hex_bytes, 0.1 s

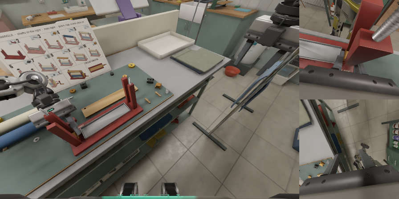R 322 197 308, 0 100 2, 58 1 -81, 60. L -277 376 150, 46 70 -55, -77 0 -64, 30. Base. Head 0 50. Camera 1311, 0 77 64, 100 0 0

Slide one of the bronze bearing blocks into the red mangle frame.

79C70588F86187778B75F81D80577E8008008009B3800800800800800
